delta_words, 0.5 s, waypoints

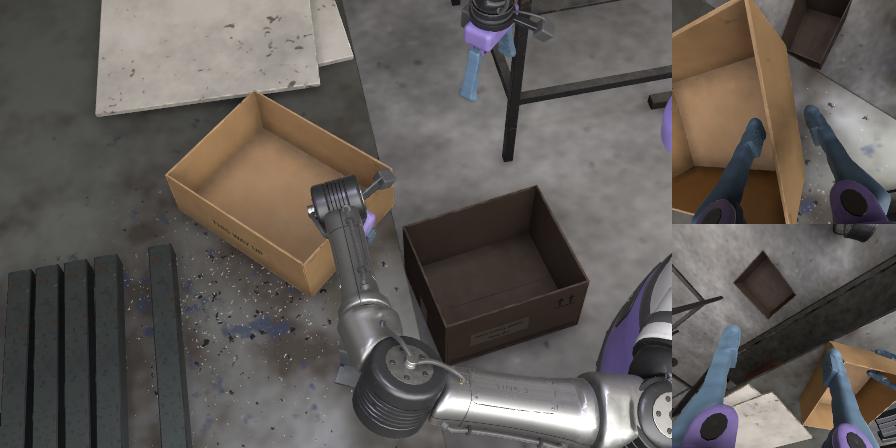R 148 1122 1029, 0 100 0, -61 0 -79, 100. L -86 1266 837, 2 91 41, 81 23 -54, 50. Camera 2093, -7 83 55, 100 9 0

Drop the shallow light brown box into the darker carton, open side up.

R right 0 L right 0 close 38
